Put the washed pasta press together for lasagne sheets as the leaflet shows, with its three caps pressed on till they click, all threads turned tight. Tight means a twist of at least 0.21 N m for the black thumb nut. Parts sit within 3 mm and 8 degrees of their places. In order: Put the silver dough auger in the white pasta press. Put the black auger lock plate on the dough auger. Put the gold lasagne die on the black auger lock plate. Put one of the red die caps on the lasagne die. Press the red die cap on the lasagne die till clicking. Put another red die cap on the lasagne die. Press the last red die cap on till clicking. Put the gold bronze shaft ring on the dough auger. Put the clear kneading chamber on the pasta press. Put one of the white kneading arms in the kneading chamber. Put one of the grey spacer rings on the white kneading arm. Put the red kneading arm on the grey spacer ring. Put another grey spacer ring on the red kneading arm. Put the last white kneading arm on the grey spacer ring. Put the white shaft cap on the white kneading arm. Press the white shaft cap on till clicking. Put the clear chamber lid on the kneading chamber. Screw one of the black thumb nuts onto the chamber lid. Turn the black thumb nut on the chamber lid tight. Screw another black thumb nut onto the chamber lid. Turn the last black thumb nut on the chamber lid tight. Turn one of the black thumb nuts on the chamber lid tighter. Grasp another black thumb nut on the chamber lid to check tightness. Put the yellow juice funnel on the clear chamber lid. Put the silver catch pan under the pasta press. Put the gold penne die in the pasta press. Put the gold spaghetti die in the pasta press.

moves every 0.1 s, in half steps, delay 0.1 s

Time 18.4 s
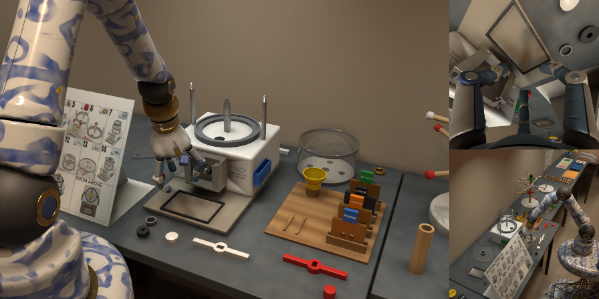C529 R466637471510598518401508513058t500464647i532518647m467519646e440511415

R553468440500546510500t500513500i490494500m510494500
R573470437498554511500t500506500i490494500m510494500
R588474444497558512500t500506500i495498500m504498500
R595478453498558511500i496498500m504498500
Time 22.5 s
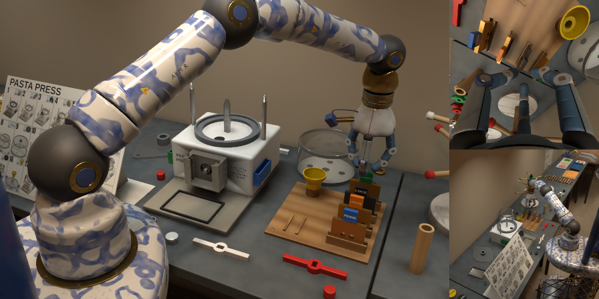C529 R571624456500600501547499588024t500480647i518510647m482510646e496539434

R500518500
R498534501
R500548503
R501550502
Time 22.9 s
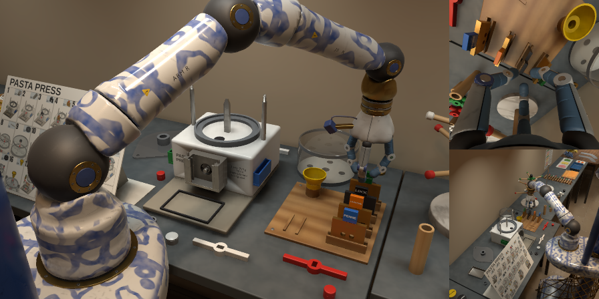C529 R571631457500600500547500588024t500480647i518510647m482510646e497541435

R501546502t500504500i498499500m502499500
R500534500t500506500i496498500m504498500
R500522500t500506500i496498500
R500512500t500506500i495497500m504498500
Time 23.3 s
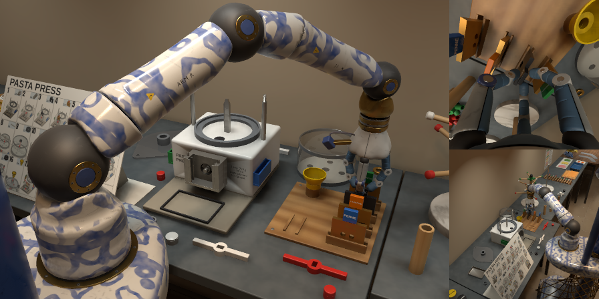C529 R571638457500600500547500588017t500485647i515509647m485509646e498545436

Ri495497500m504498500
Rt500506497i494496497m505497497
Rt500516490i482489487m518489488
Rt500525483i472482476m528482477
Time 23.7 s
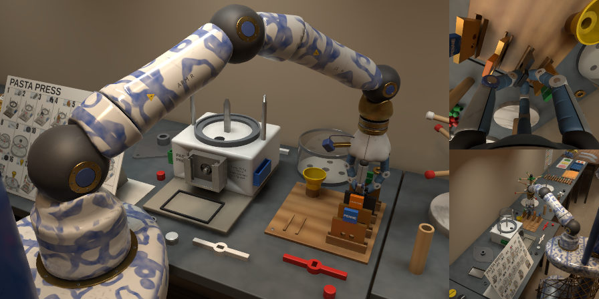C529 R571639457500600501547500588010t500488647i511508646m489508646e498545436

R500498500t500528481i473480475m527481476
R500492500t500527481i477481478m522481479
R500488500i478480479
R498486501
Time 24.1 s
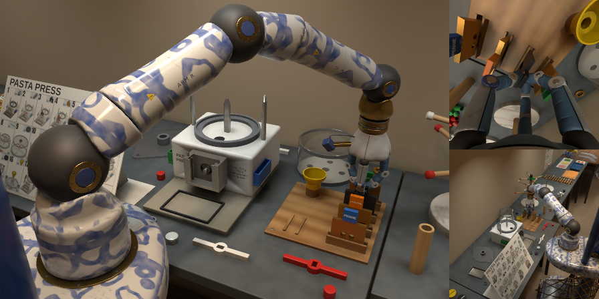C529 R571638457500600500547500589003t500489646i505507643m494507643e498545436

R498488501t500526482m521480480
R500492500
Ri479479479m520480480
R500498500
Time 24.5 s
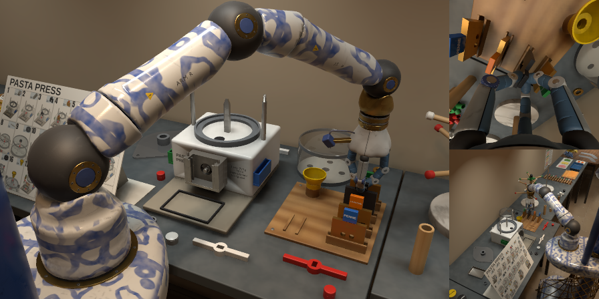C529 R571636457500600501547500589003t500489646i505507643m494507643e498544435

hold
R500496500t500527481i480479480m519479481
R500488500
R498476501
R487462502
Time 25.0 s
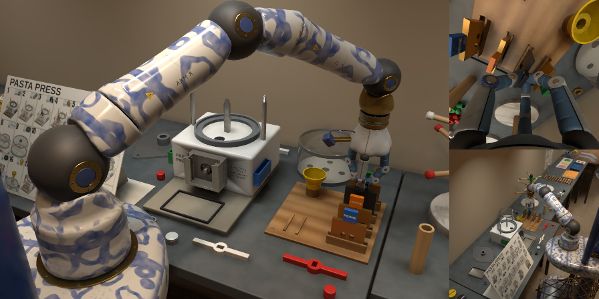C529 R571635457500600501547500589003t500489646i505507643m494507643e497542435

R469454506t500528480i481478480m518479481
R443450511
R419450516498500501500
R403452518i482478481m517478482
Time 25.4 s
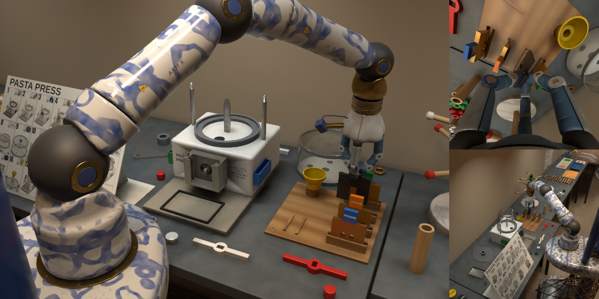C529 R564627458500600501547499588003t500489646i505507643m494507643e491534435

R397456520e418432504
R395458520
R396460521i483478482
R394464523
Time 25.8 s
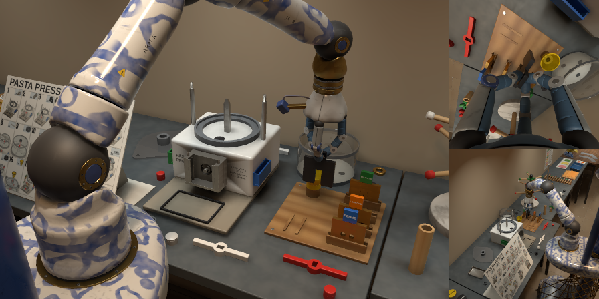C529 R541616463501600501547499588003t500489646i505507643m494507643e471516435

R394466523i484477482m516478483
R391466525
R394468525498500501500
R393472528t500529479i485477483m515478484
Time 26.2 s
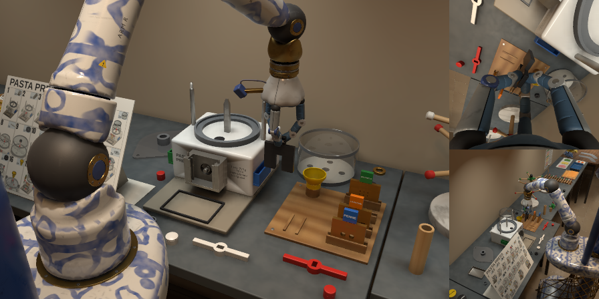C529 R522610467501600501547499588003t500489646i506506643m494506643e459509431

R395478530
R394482533
R395488534m514478484
R404498533
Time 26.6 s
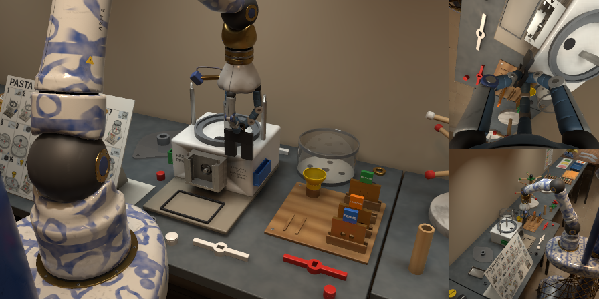C529 R497605474501600501547499588003t500489646i506506643m494506643e445502423

R420506530t500530478i486477483m513477484
R447510523e479502509
R470514513i487477484
R486510505
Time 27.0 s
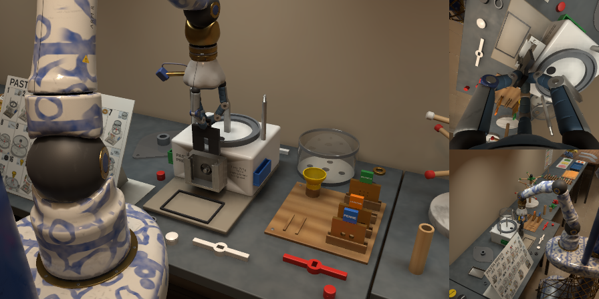C529 R483606480500600500547499588003t500489646i506506643m494506643e441501423

Rm512477485
hold
Ri488476485m511477485
R501500502
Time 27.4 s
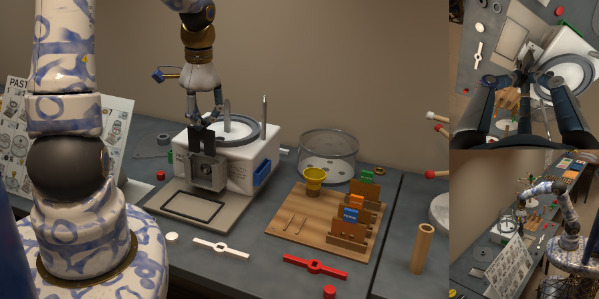C529 R481607480500600501547499588003t500488646i506506643m494506643e440502424

R504504505
R504508509498500501500
R505510514
R505510514
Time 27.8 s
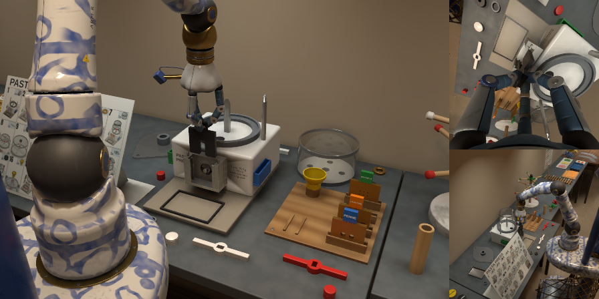C529 R482609482499600500547501588003t500488646i506506644m494506643e441503426

R503514508
R501516502
R500518500
R500516500t500531477i489476485m510477486
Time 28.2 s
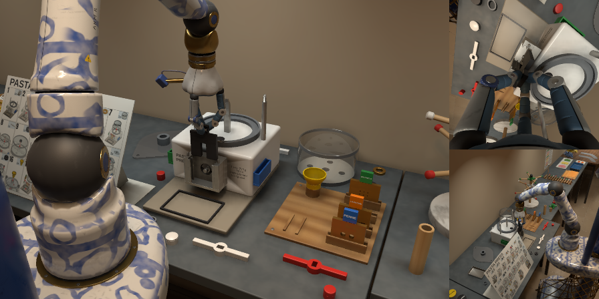C529 R482612483499600500547501588003t500488646i506506644m494506643e441504429

R500510500
hold
hold
hold
R500508500
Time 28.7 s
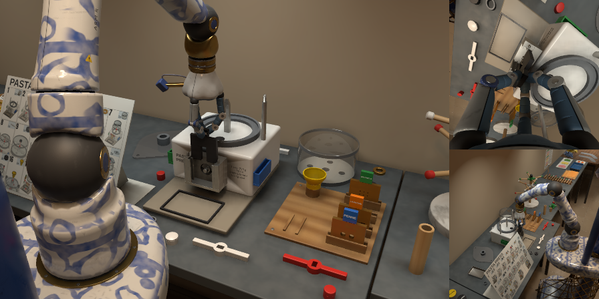C529 R482613483499600500547500588003t500488646i506506644m494506643e441505430

R500518500
R500532500
R500544500
R500548500
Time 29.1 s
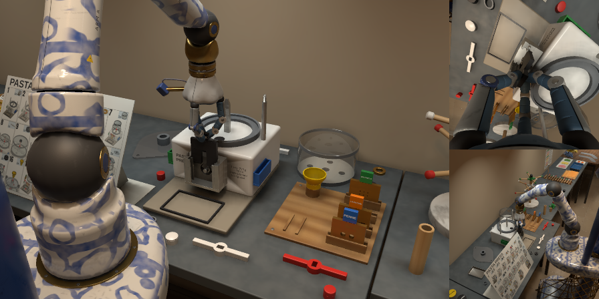C529 R482617483499600500547500588003t500488646i506506644m494506643e442506432

R500548500
R500536500
R500524500
R500512497t500532476
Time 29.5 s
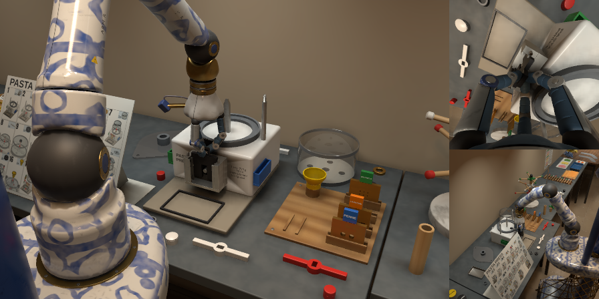C529 R482627483499600500547501588003t500488646i506506644m494506643e444510437

hold
R500500500
hold
Rt500525483i489484489m510484490
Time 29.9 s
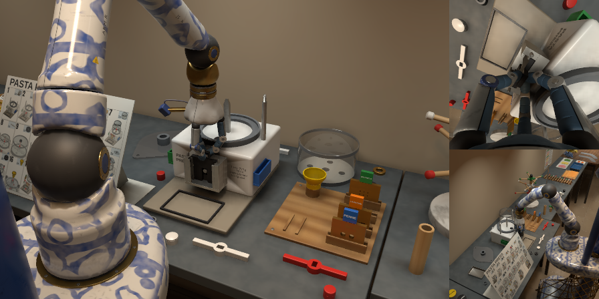C529 R482628483499600500547500588003t500488646i506506644m494506643e444510438

Rt500509495i497494497m503495497
Rt500499500i501500500m499500500
Rt500499500i501500500m499500500
Rt500499500i502501500m499501500
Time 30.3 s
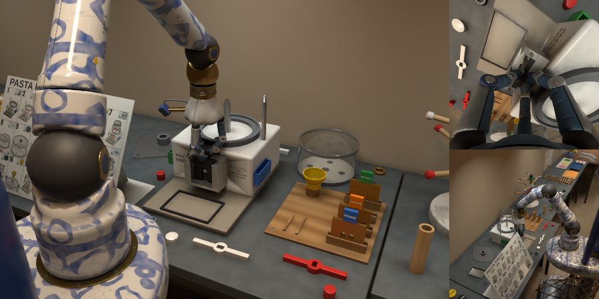C529 R482628483499600500547500588006t500486646i507507644m493507644e444510438

Rt500499500i502501500m498501500
R500498500t500498499i503501500m497501500
R500488500t500498499
R502476499
R506464495t500498500i504501501m496501501
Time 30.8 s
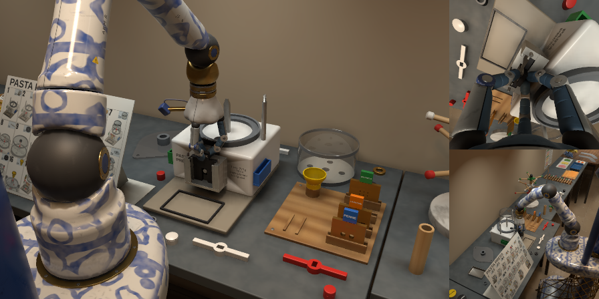C529 R482627483499600500547500588012t500483646i510508644m490508644e443509436

R517458492t500498501i505502502m495501502
R541464481t500498501i505502502m495502502
R567476469i504501502m496501502
R585486460m497501501
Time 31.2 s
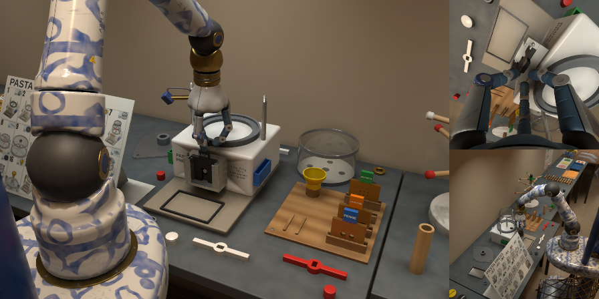C529 R486620481500600500547500588019t500481647i514509646m486509645e444507433

R595494456
R599498455i501500500
R598500453
R599500455
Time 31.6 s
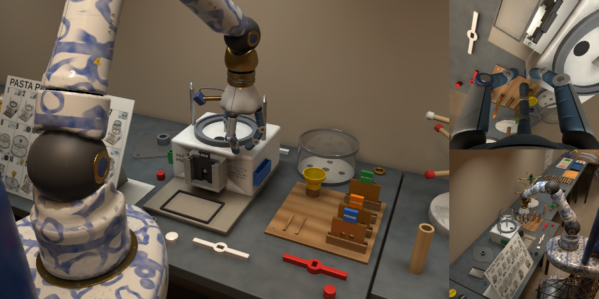C529 R508618471499600500547501588023t500481647i517510647m483510646e456509432

R601502454e549522508
R601504454
R598506453
R598506453500500497500
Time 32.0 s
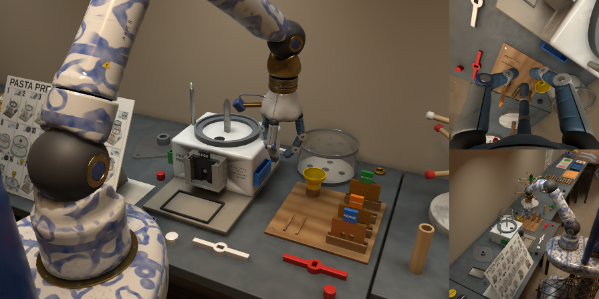C529 R526618463499600499547501588023t500481647i517510647m483510646e464512433

R598508453
R599510455502500499500
R596512455502500499500
R587514459
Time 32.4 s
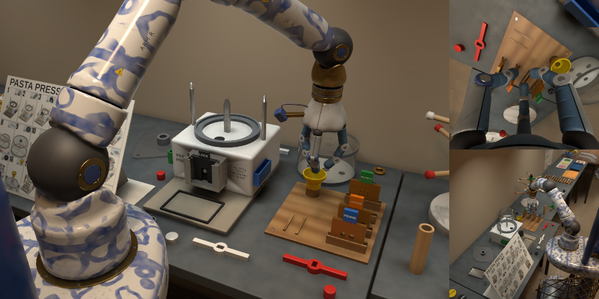C529 R549620452499600500547501588023t500481647i517510647m483510646e482522432

R572516466
R549518478
R528516487
R511508494
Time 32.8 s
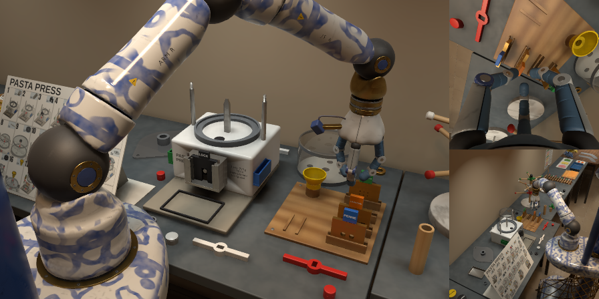C529 R563624445499600500547500588023t500481647i517510647m483510646e491528430

hold
hold
hold
R501510502
R503524500
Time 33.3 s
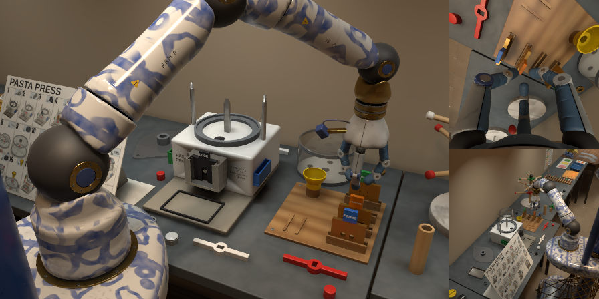C529 R564625445500600500547500588023t500481647i517510647m483510646e491529430

R503538500
R503546500t500503500i498499500m502499500
R503544500t500505500i496498500m504498500
R502530499t500505500
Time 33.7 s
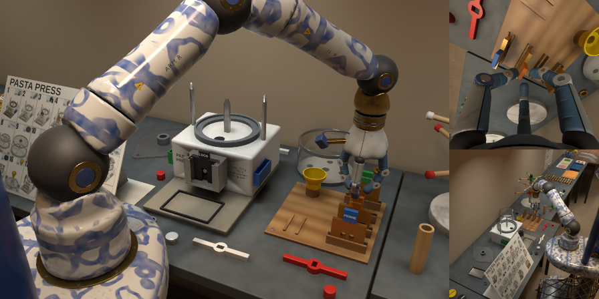C529 R564633445500600500547500588021t500482647i516509647m484510646e494533431

R499514498t500505500i495497500m504498500
Rt500505500i496497500m504498500
Rt500500499i500499500m504497500
Rm504497500
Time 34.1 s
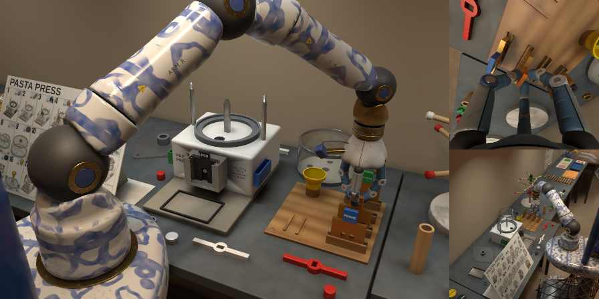C529 R564636445500600500547500589012t500487647i512508647m488508647e494534431

Rt500500499i501500499m505496499
Rm505496500
Ri498499499m501498499
Rt500512494i485491492m513491491
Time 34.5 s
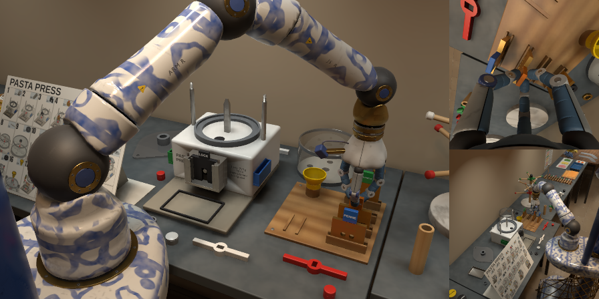C529 R564636445500600500547500588011t500485647i513508646m491506647e494534431

Rt500523487i473484481m525484479
Rt500529481i470482474m530480471
R500494500t500528481i473483474m528481473
R500488500i473482474m529481471
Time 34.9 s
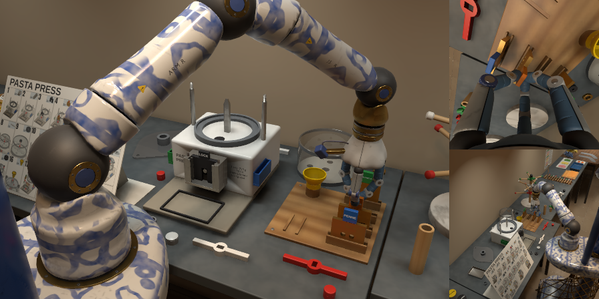C529 R564636445500600500547500588002t500487646i506505644m495505645e494534431

R500484500t500527482i473482475
R500484500
R500488500
hold
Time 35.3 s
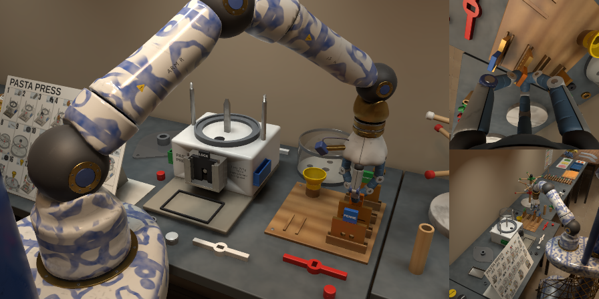C529 R564634445500600500547500588002t500487646i505505644m495505645e494533431

hold
R500498500
R500496500
R500486500
R497474500e490490503
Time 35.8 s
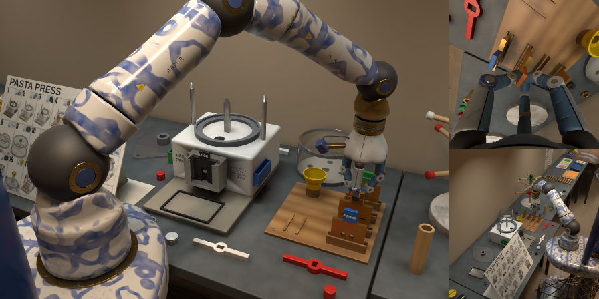C529 R564632445500600500547500588002t500487646i505505644m495505645e493532431

R486462505
R471452512
R447448520
R424450525
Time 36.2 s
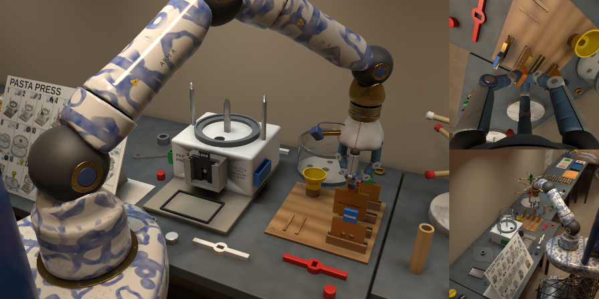C529 R559624447500600500547500588002t500487646i505505644m495505645e487525431

R407454530
R401458532
R400462533
R398464535
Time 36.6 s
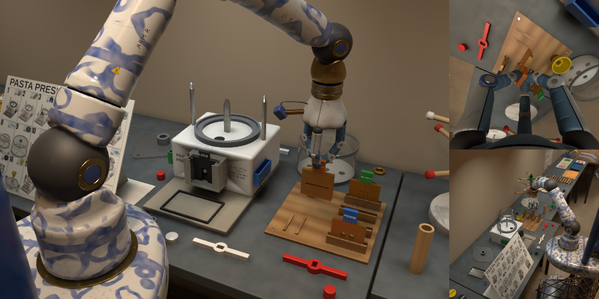C529 R539615454501600501547499588002t500487646i505505644m495505645e471513430

R398466535497500502500
R398468535
R399470536e437470483
R399472536e440474480
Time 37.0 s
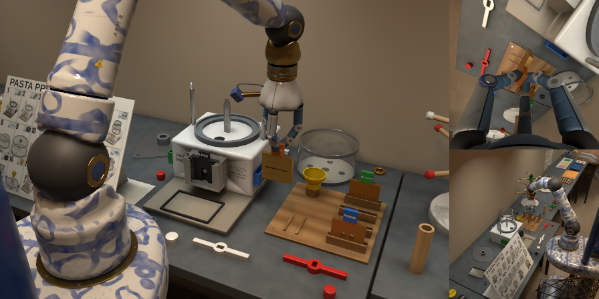C529 R517609461500600500547500588002t500487646i505505644m495505645e456505426

R399472539
R400474541500500503500
R401478542498500504500
R404480545
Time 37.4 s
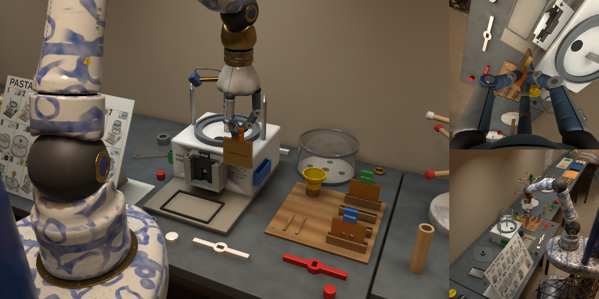C529 R499604468500600500547501588002t500487646i505505644m495505645e448501421

R413486544
R425494540
R451504528
R472508516
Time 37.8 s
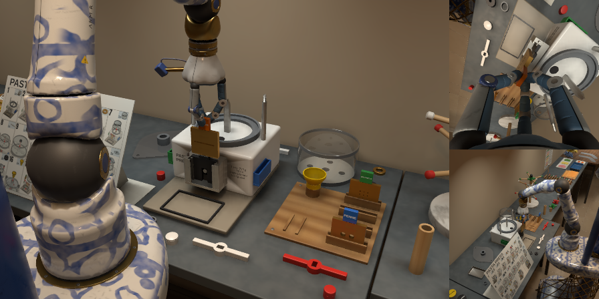C529 R482602477499600499547502588002t500487646i505505644m495505645e442500419

R488506507
hold
hold
hold
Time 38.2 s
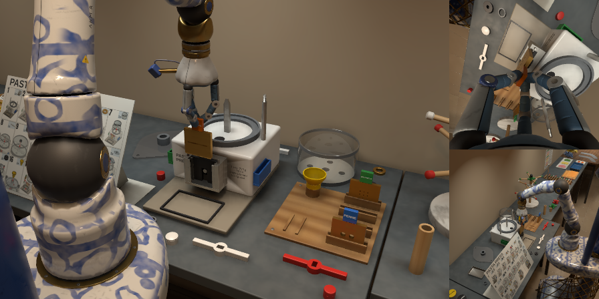C529 R479604479498600499547502588002t500487646i505505644m495505645e441500421

hold
R504502505
R506508508
R507510510499500498500
R507510510500500497500
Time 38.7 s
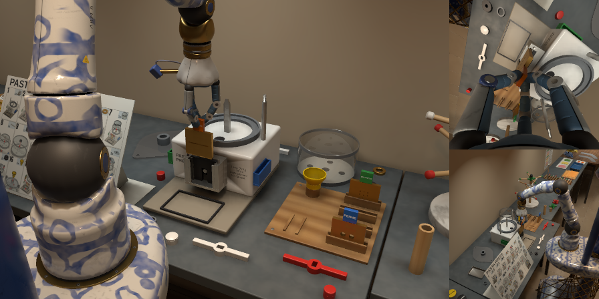C529 R480605480498600499547502588002t500487646i505505644m495505645e441501423

R505512506
R501514502
R500516500
R500516500
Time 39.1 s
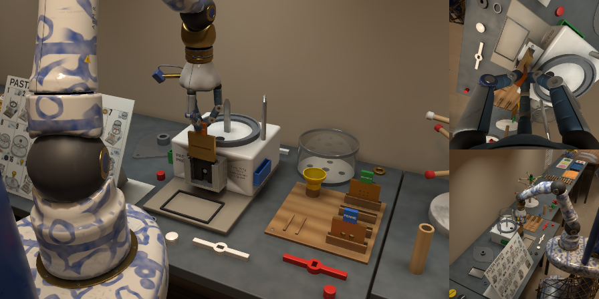C529 R481608481500600499547501588002t500487646i505505644m495505645e442502425

hold
R499502498
hold
hold
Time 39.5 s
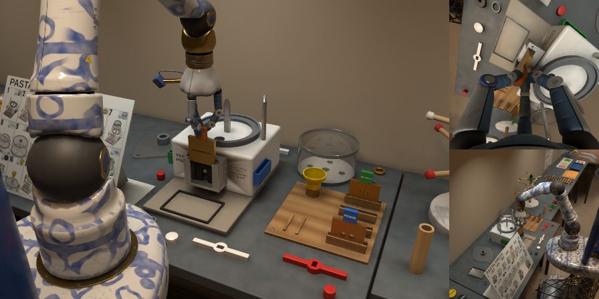C529 R481610481500600499547501588002t500487646i505505644m495505645e442503426

R500510500
R500526500
R500542500
R500552500
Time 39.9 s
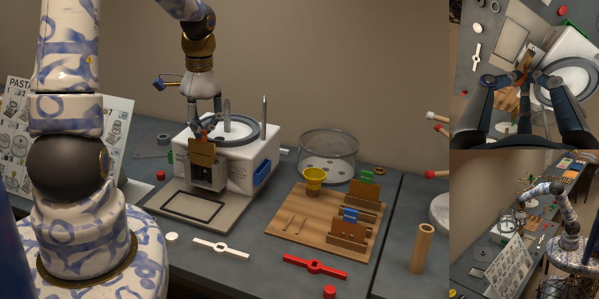C529 R481614481500600499547501588002t500487646i505505644m495505645e442504429

R502546499
R500534500
R500516500
hold
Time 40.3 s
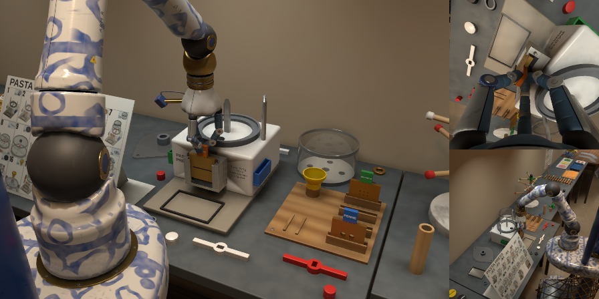C529 R481623481500600499547501588002t500487646i505505644m495505645e444507433

hold
R500500500t500521487i479486482m523485480
Rt500507496i492495495m509494494
Rt500499500i501500500m499500500
